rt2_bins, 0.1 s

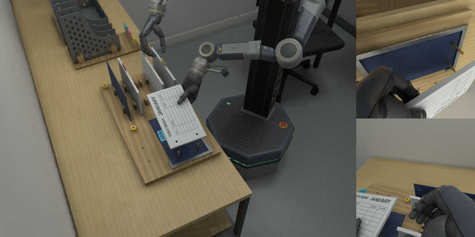R 511 -257 1031, 24 59 -77, 84 -53 -14, 24, tips 15 27 124, 21 66 126, 5 66 125, -13 67 122, -28 69 109. L 607 -103 909, 99 -7 9, -8 3 100, 4, tips 16 -36 124, 21 -57 126, 4 -54 124, -12 -52 121, -28 -52 110. Base. Camera 1349 390 1843, -54 -37 -75, -53 85 -3

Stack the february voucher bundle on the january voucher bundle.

0 117 126 124 115 123 127 191 128 128 128 128 128 128 128 128 128 128 128 128 128 128 128 128 128 121 128 130 127 255 128 128 128 128 128 128 128 128 128 128 128 128 128 128 128 128 128 128
